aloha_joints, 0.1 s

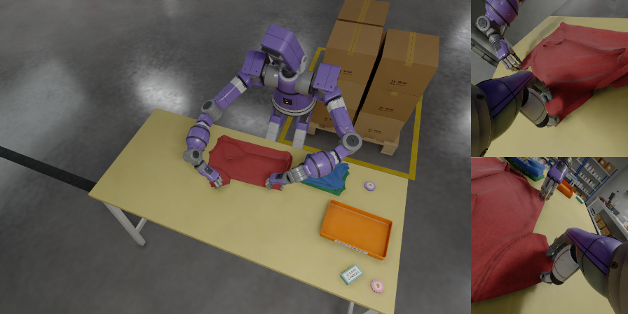R joints 86 35 -57 49 99 -75 -81, 590 -233 17, 0 0 -100, 13 99 0, 37, tips 15 21 124, 21 73 125, 4 72 125, -13 73 122. L joints 88 42 -79 88 100 -56 -56, 494 90 18, 0 0 -100, 0 100 0, 37, tips 15 -21 125, 21 -72 126, 4 -73 126, -13 -73 121. Torso joints 421. Base. Camera 1332 282 1432, -53 -27 -80, -38 92 -5
[1.542, 0.726, -1.377, 1.531, 1.737, -0.986, -0.976, 0.39, 0.015, -0.021, 0.125, 0.021, -0.072, 0.126, 0.004, -0.073, 0.126, -0.013, -0.073, 0.121, 1.493, 0.616, -0.988, 0.859, 1.724, -1.315, -1.417, 0.38, 0.015, 0.021, 0.124, 0.021, 0.073, 0.125, 0.004, 0.072, 0.125, -0.013, 0.073, 0.122, 0.421, 0.000, 0.000, 0.000]

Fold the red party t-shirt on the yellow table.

[1.536, 0.718, -1.377, 1.518, 1.736, -0.984, -0.983, 0.39, 0.015, -0.021, 0.125, 0.021, -0.072, 0.126, 0.004, -0.073, 0.126, -0.013, -0.073, 0.121, 1.489, 0.612, -0.987, 0.852, 1.724, -1.312, -1.423, 0.38, 0.015, 0.021, 0.124, 0.021, 0.073, 0.125, 0.004, 0.072, 0.125, -0.013, 0.073, 0.122, 0.421, 0.000, 0.000, 0.000]
